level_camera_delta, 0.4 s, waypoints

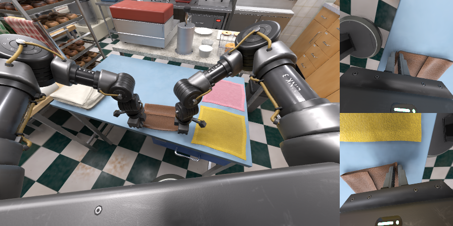R 68 565 289, 0 100 5, -14 5 -99, 10. L -166 565 323, 1 100 5, 15 -5 99, 10. Base. Head -6 54. Camera 1420, 0 81 58, 100 0 0

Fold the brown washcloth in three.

R500502504500500500497 L500502504500500500499 B500500500 E500500
